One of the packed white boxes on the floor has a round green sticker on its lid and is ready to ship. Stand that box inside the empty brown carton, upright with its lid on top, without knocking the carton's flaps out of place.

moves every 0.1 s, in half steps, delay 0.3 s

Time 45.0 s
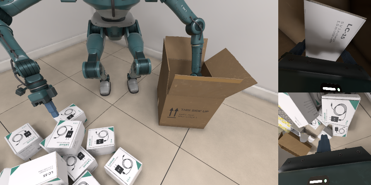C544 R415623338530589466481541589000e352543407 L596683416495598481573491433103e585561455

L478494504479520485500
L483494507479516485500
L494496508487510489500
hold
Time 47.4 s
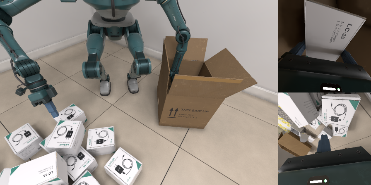C544 R415623338530589466481541589000e352543407 L584685423519563425531423443103e571575461

L500500500
hold
hold
L497500505
L493498512502500501500
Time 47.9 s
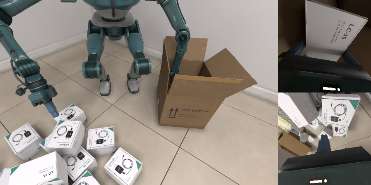C544 R415623338530589466481541589000e352543407 L584686423519564425530424443110e571575461

L491498519505500503500
L490496522507500504500
L488498522509500504500e517486495
L490498522509500504500
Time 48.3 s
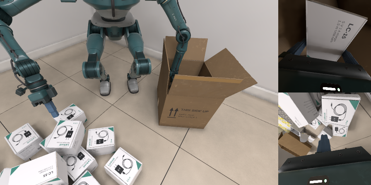C544 R415623338530589466481541589000e352543407 L583685424519565426531425442110e572575461

L489500520508500506500
L490500522507500504500
L491502513505500503500
hold
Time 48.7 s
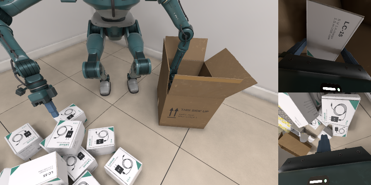C544 R415623338530589466481541589000e352543407 L581685429517570430533429437110e575572461

hold
hold
hold
hold
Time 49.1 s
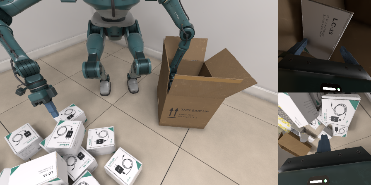C544 R415623338530589466481541589000e352543407 L580685431516572432534432435110e577571461

hold
hold
L499500502507500504500
L497496505512500507500
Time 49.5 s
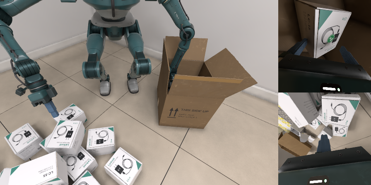C544 R415623338530589466481541589000e352543407 L580685431516572432534432435110e577571461

L497480505515500508500
L497460503515500508500
L501432498512500507500
L506410492510502507500
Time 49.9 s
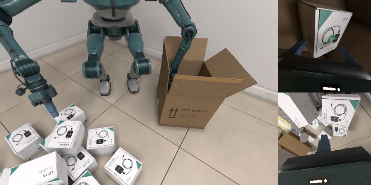C544 R415623338530589466481541589000e352543407 L579685432514576437536437432110e579569461

L513398482507508504500
L519398474502514501500
L524402468498518501500
L525402466498516501500
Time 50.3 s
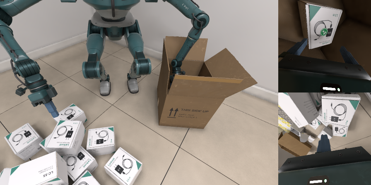C544 R415623338530589466481541589000e352543407 L580669431510582444539445426110e591554461

L527400465498516501500
L525402466498516501500
L525404466498516501500
L524404466498516501500
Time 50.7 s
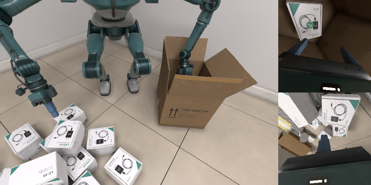C544 R415623338530589466481541589000e352543407 L585649424503582443530445422110e599534468

L525400466498516501500
L525400464498518501500
L524402462498518501500
L524406460498516501500e487460535
